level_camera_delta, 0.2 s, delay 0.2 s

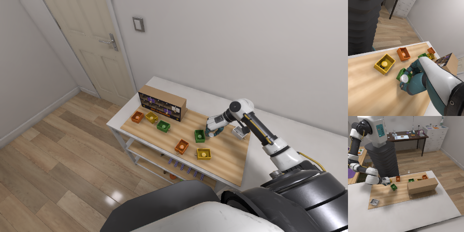R 201 642 378, 1 100 0, -100 1 -8, 11, tips 15 29 124, 16 66 125, 6 44 67, -10 41 60, -21 40 54. Base. Camera 745, 0 78 62, 100 0 0

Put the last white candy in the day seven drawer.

R500500500500500500489t500505499i501495499m500500500r500500500l501500501 B482463520
